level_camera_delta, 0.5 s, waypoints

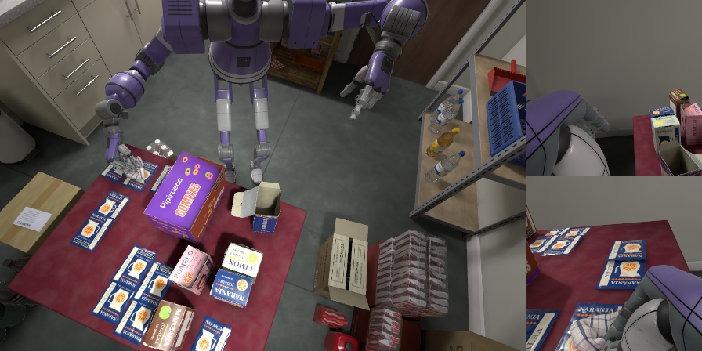R -426 857 503, 57 76 -30, -47 0 -88, 0, tips 16 35 126, 17 50 125, 6 45 63, -11 43 55. L 258 485 503, -44 87 -20, 3 24 97, 72, tips 15 12 123, 15 -105 124, 7 -44 74, -10 -40 66. Base. Camera 877, 6 87 50, 100 -7 0

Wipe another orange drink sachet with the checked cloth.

R500501461500500500500t502522492i504481492m500500500r500500500 L500500500500500500499t500500500i500500501m500500500r500500500 B500500500
